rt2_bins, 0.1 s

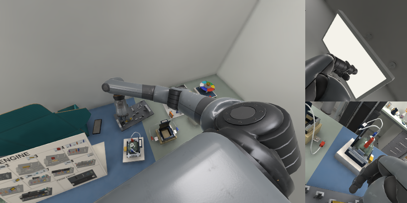R 493 -68 935, 0 -2 -100, -94 35 -1, 9, tips 17 29 124, 25 64 125, 6 44 75, -13 40 67. L 369 299 1713, 26 -60 76, -39 -78 -48, 96, tips 17 13 122, 29 -106 123, 6 -107 125, -18 -107 121. Base. Head -30 54. Camera 114 -36 1576, 51 -29 -81, -50 -87 0

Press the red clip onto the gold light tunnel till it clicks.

0 128 120 134 134 123 118 232 128 128 128 128 128 128 128 128 128 128 128 128 128 128 128 128 128 128 0 128 128 128 128 128 128 128 128 128 128 128 128 128 128 128 128 128
